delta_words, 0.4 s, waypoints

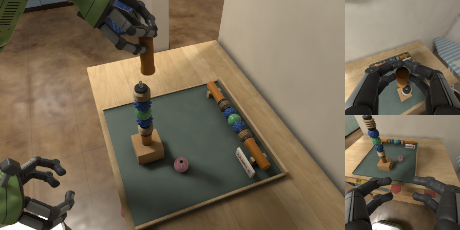R -208 513 242, 68 60 42, 52 0 -85, 40, tips 18 -28 131, 18 28 131, -18 28 130, -18 -28 131. L -47 315 482, 80 60 -6, -8 1 -100, 0, tips 18 10 142, 18 -5 140, -18 -20 146, -18 20 146. Base. Camera 731, 1 76 65, 100 -1 0

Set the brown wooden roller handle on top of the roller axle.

R right 6 down 6 away 8 tipaway 1 ccw 1 tipright 1 open 6t500497500i500503500m500503500r500497500 L away 1t500500499i500501500m500518493r500482493 B500500500
